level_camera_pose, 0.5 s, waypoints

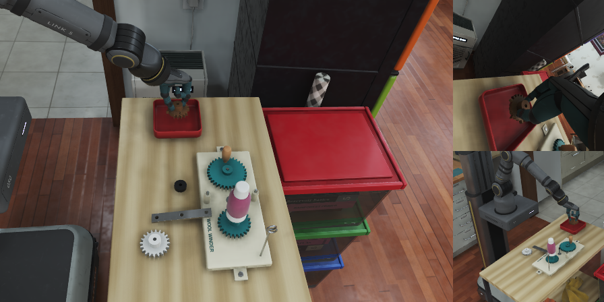R -50 617 663, 5 100 -7, 81 0 58, 8, tips 13 26 105, 13 54 105, 6 38 52. Base. Camera 673, 8 76 65, 99 -10 0
R487654416505600493581500558008t500500500i500500500m500500500 B500500500

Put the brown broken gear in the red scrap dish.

R487662416507600494582498558000t500511497i502489497m500500501 B500501500
